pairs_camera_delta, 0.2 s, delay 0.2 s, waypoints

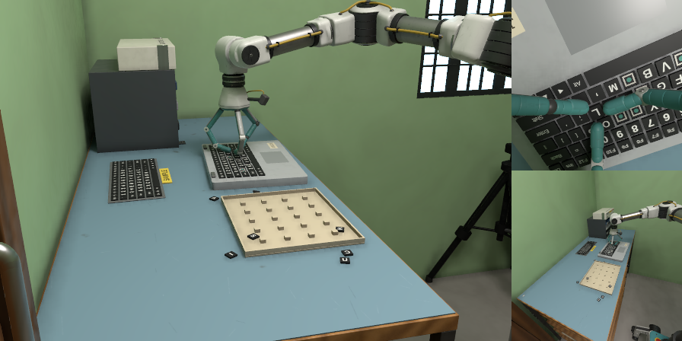R -56 -29 1354, 1 95 32, -69 24 -69, 20, tips 0 -17 167, 13 8 167, -15 9 168. Base. Camera 415, 0 -95 -33

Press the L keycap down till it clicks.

position x=+0 y=-6 z=+0 rotation rx=+0.3 ry=-0.7 rz=-0.4 grip=-1 thumb thumb_x=+0 thumb_y=+0 thumb_z=+0 index index_x=+1 index_y=+1 index_z=+0 middle middle_x=+0 middle_y=+0 middle_z=+0 | base forward=+0 left=+0 turn_left=+0.0
